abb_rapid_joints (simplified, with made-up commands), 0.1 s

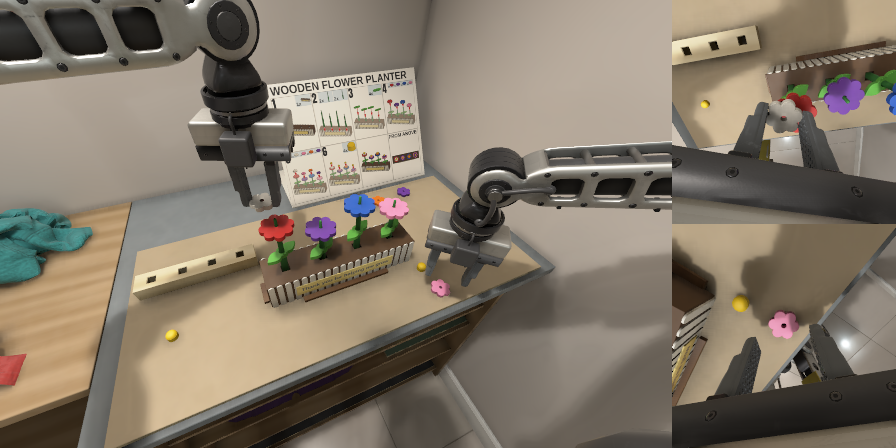R joints 99 68 -116 122 -97 74 -92, 357 -281 882, 0 0 -100, -56 -83 0, 52. L joints 108 16 -98 86 107 -88 56, 449 22 1041, 0 0 -100, -23 -97 0, 33. Torso joints 409. Base. Head -13 44. Camera 120 -18 1286, 70 -16 -69, -22 -98 0
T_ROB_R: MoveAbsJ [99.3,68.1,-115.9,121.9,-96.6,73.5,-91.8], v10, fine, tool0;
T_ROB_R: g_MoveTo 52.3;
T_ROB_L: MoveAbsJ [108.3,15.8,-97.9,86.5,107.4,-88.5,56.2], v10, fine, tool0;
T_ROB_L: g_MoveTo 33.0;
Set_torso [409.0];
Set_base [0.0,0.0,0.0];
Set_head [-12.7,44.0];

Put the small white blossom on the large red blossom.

T_ROB_R: MoveAbsJ [99.2,68.0,-115.9,121.9,-96.7,73.5,-91.7], v10, fine, tool0;
T_ROB_L: MoveAbsJ [108.8,15.4,-98.8,87.5,108.0,-87.3,57.2], v40, fine, tool0;
T_ROB_L: g_MoveTo 22.8;
Set_head [-12.7,43.9];
